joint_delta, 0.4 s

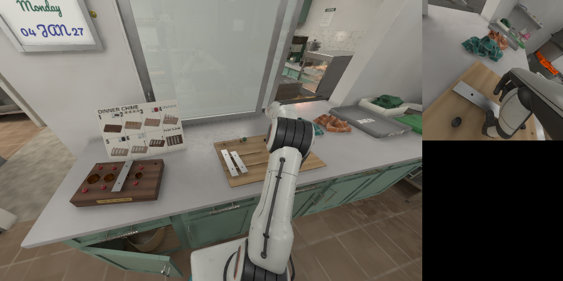R joints 32 38 74 -57 62 61, 632 -475 953, -1 -2 -100, 3 -100 2, 30, tips 23 31 156, 23 102 157, 9 62 106, -14 57 94, -30 56 85. Torso joints 486. Base. Camera 25 136 1563, 75 -17 -64, -21 -98 0

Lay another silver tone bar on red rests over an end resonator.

R498500502497500504499t500500500i500500500m500500499r500500500l500500500
